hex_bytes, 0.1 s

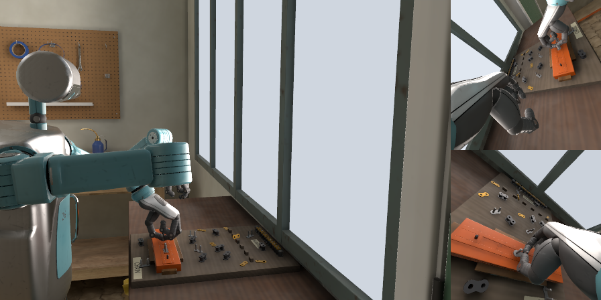R -167 402 1064, -7 100 0, 99 7 -10, 0, tips 17 36 106, 19 52 107, 7 45 62. L -159 343 1307, 0 100 0, -75 0 66, 15, tips 17 -25 106, 17 -68 108, 6 -43 74. Base. Camera 445, 0 13 99, 100 -1 0

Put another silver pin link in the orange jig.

8008008007FF80281DFFE800800800800800800800800800800800800800800800D69800800800800800800800800800800800800
